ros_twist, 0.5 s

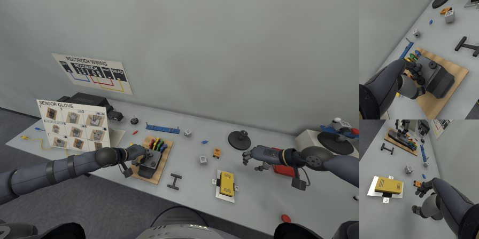R 340 -329 144, 0 0 -100, 64 77 -1, 30, tips 15 24 125, 24 70 125, 7 70 125, -10 40 66, -21 39 60. L 395 200 66, -1 0 -100, -78 62 1, 31, tips 15 -24 124, 24 -70 125, 6 -70 125, -10 -40 66, -22 -39 60. Base. Head 0 48. Camera 129 0 689, 67 0 -74, 0 -100 0

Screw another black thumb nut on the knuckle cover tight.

right_twist: {linear: {x: 0.000, y: 0.000, z: 0.000}, angular: {x: 0.00, y: 0.00, z: 0.00}}
right_gripper: {position: 0.030}
right_thumb: {thumb_x: 0.000, thumb_y: 0.000, thumb_z: 0.000}
right_index: {index_x: 0.000, index_y: 0.000, index_z: 0.000}
right_middle: {middle_x: 0.000, middle_y: 0.000, middle_z: 0.000}
right_ring: {ring_x: 0.000, ring_y: 0.000, ring_z: 0.000}
right_little: {little_x: 0.000, little_y: 0.000, little_z: 0.000}
left_twist: {linear: {x: 0.003, y: 0.000, z: 0.000}, angular: {x: 0.01, y: -0.01, z: 1.78}}
left_gripper: {position: 0.031}
left_thumb: {thumb_x: 0.000, thumb_y: 0.000, thumb_z: 0.000}
left_index: {index_x: 0.000, index_y: 0.000, index_z: 0.000}
left_middle: {middle_x: 0.000, middle_y: 0.000, middle_z: 0.000}
left_ring: {ring_x: 0.000, ring_y: 0.000, ring_z: 0.000}
left_little: {little_x: 0.000, little_y: 0.000, little_z: 0.000}
cmd_vel: {linear: {x: 0.000, y: 0.000}, angular: {z: 0.000}}
head: {pan: 0.00, tilt: 0.00}
